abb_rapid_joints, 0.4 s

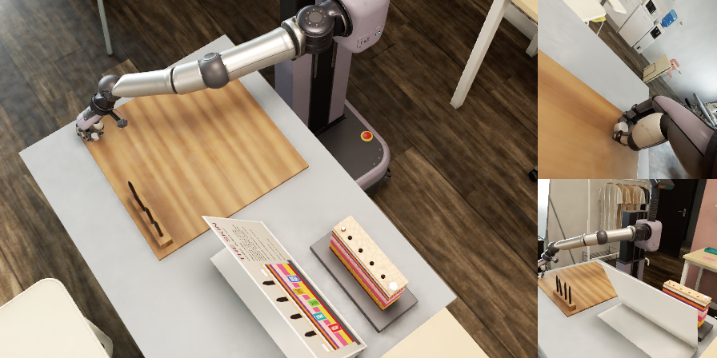R joints 87 95 -58 40 91 -41 -40, -166 -762 22, 0 0 -100, -27 -96 0, 13, tips 12 27 105, 18 51 107, 3 52 105, -11 44 102. Torso joints 736. Base. Camera 894 -854 1576, -37 24 -90, 58 82 -2
MoveAbsJ [86.6,95.5,-58.3,39.9,91.1,-40.5,-39.6], vmax, fine, tool0;
g_MoveTo 12.6;
Set_thumb [12.0,26.7,104.7];
Set_index [17.8,51.5,106.7];
Set_middle [3.1,52.3,105.4];
Set_ring [-10.9,44.0,102.4];
Set_torso [735.6];
Set_base [0.0,0.0,0.0];

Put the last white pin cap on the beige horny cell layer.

MoveAbsJ [81.8,92.5,-60.1,43.7,97.7,-44.0,-40.8], vmax, fine, tool0;
g_MoveTo 0.1;
Set_thumb [14.6,37.1,102.0];
Set_index [17.6,42.5,103.6];
Set_middle [3.2,50.2,104.1];
Set_ring [-11.0,43.9,102.4];
Set_base [0.0,-0.1,0.0];
